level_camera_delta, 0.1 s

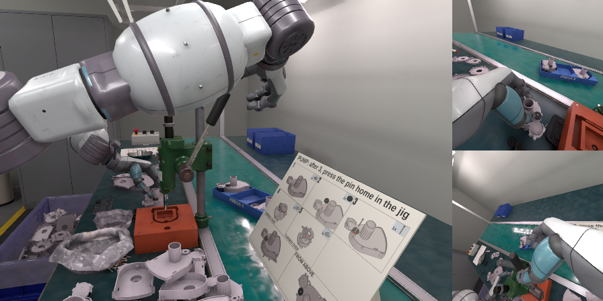R 31 29 713, -64 42 64, 77 36 53, 72, tips 21 11 153, 30 104 155, 6 104 154. L -262 398 1021, 54 80 -27, -45 0 -89, 25, tips 22 -34 153, 34 -80 155, 9 -80 154. Base. Camera 1231, 0 23 97, 100 -1 0

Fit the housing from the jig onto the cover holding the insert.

R500500500500500500499t500499500i500500500m500500500 L502501498499486497518t500510501i500490500m500489501 B500500500
